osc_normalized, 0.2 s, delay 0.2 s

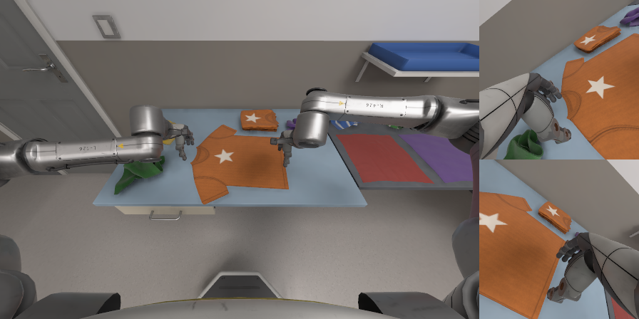R 565 -172 884, 0 0 -100, 100 -7 0, 69, tips 12 8 134, 25 93 136, 6 94 135, -11 95 131. L 592 208 891, -1 -8 -100, -100 1 1, 69, tips 12 -8 134, 25 -93 135, 6 -94 135, -11 -94 131. Base. Head 0 48. Camera 134 0 1341, 67 0 -75, 0 -100 0

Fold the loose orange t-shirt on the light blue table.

[0.000, 0.000, 0.000, 0.000, 0.000, 0.000, -0.34, 0.000, 0.000, 0.000, 0.000, 0.000, 0.000, 0.000, 0.000, 0.000, 0.000, 0.000, 0.000, 0.003, -0.027, -0.004, 0.020, -0.010, -0.022, -0.33, 0.000, 0.000, 0.000, 0.000, 0.000, 0.000, 0.000, 0.000, 0.000, 0.000, 0.000, 0.000, 0.000, 0.000, 0.000, 0.000, 0.000]
